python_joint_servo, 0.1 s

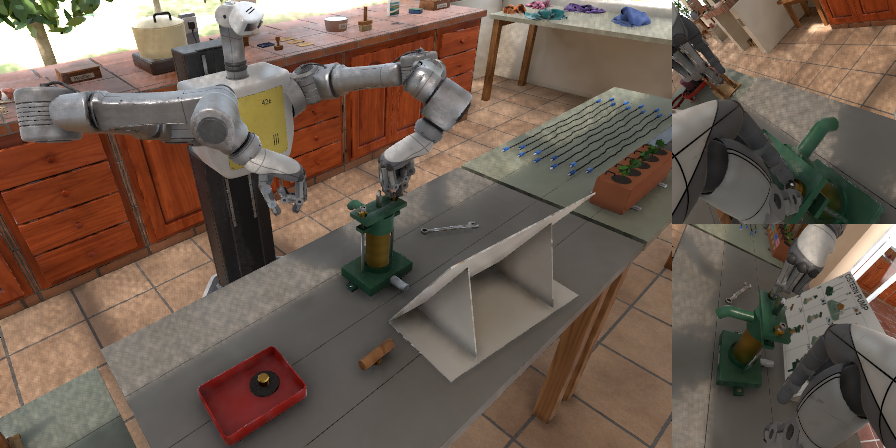R joints 107 82 -86 114 120 -54 -8, 597 -225 265, 0 0 -100, 51 86 0, 11, tips 15 31 134, 16 70 135, 7 47 80, -11 43 71. L joints 96 43 -69 76 131 -80 -58, 660 37 222, 1 0 -100, 39 92 0, 0, tips 17 -39 134, 17 -63 136, 7 -49 68, -11 -46 61. Torso joints 595. Base. Camera 1269 -652 765, -63 53 -57, 65 76 -3
right.servo_j([1.860, 1.425, -1.508, 1.989, 2.086, -0.936, -0.140])
right.gripper.move(0.011)
right.move_thumb(0.015, 0.031, 0.134)
right.move_index(0.016, 0.070, 0.135)
right.move_middle(0.007, 0.047, 0.080)
right.move_ring(-0.011, 0.043, 0.071)
left.servo_j([1.676, 0.746, -1.197, 1.320, 2.292, -1.402, -1.018])
left.gripper.move(0.000)
left.move_thumb(0.017, -0.039, 0.134)
left.move_index(0.017, -0.063, 0.136)
left.move_middle(0.007, -0.049, 0.068)
left.move_ring(-0.011, -0.046, 0.061)
torso.move(0.595)
base.move(0.000, 0.000, 0.000)

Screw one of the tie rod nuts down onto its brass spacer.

right.servo_j([1.859, 1.425, -1.508, 1.990, 2.086, -0.935, -0.140])
right.move_middle(0.007, 0.047, 0.081)
left.servo_j([1.699, 0.581, -1.155, 1.045, 2.323, -1.749, -1.421])
left.move_thumb(0.018, -0.053, 0.129)
left.move_index(0.019, -0.049, 0.131)
